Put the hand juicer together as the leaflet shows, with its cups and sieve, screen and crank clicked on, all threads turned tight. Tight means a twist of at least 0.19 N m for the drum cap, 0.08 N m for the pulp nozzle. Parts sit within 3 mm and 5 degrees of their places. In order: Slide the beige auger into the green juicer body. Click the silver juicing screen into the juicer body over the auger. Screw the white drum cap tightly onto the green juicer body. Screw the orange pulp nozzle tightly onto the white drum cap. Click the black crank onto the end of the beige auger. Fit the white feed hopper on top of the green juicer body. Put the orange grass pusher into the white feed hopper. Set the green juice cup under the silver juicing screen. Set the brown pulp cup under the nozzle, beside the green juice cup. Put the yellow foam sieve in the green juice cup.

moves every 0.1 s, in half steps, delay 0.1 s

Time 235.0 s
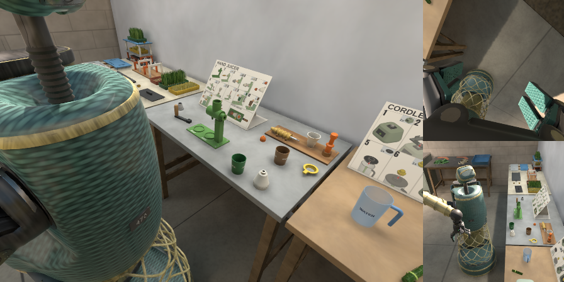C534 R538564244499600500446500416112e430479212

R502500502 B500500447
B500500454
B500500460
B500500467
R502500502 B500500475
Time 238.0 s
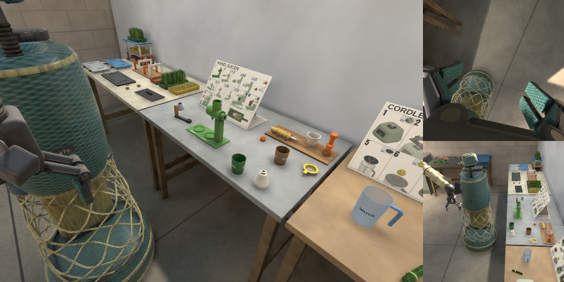C534 R442564292499600500428500430112e325479285

B501500515
B501500523
B500500530
R502500502 B500500537
R502500502 B500500544
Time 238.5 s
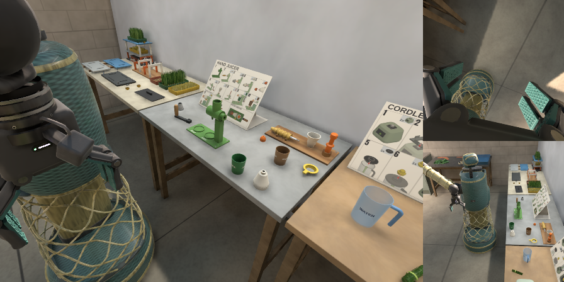C534 R452564299499600500434500425112e334479284

R504500503 B500500550
B500500556
B500500562
B500500566
B500500570
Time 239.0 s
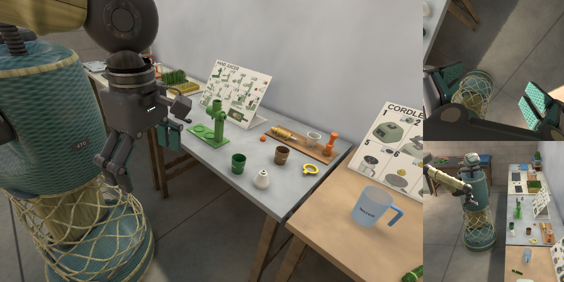C534 R475564323499600500451500413112e362479284

B500500575
R502500502 B500500578
B500500580
B500500581
B500500583
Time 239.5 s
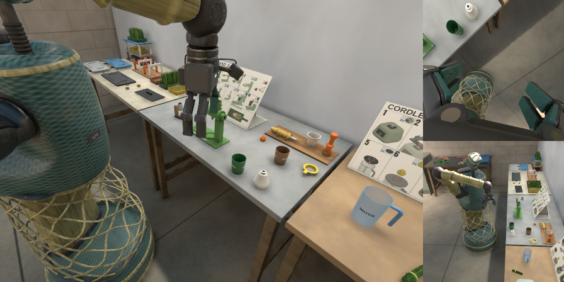C534 R500564369499600500482499402112e408479296

B500500583
B500500583
B500500582
B500500581
B500500578
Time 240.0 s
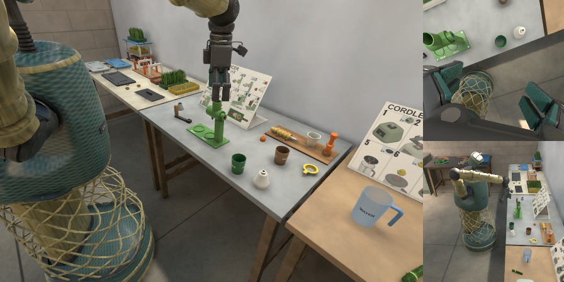C534 R508564413499600499510499401112e438479315

B500500574
B500500571
B500500567
B500500562
B500500556
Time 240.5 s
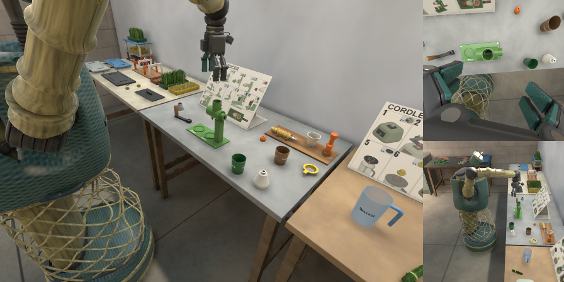C534 R503564460500600499539499408112e467478349

R498498498 B500500551
B500500544
B500500538
B500500531
R500500498 B500500523
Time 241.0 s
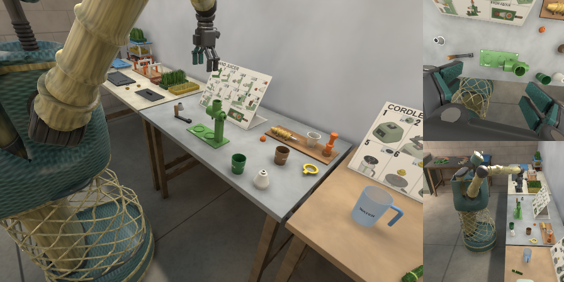C534 R496564482500600499552499415112e475478366

B500500516
B500500508
hold
hold
R523508498503490496500
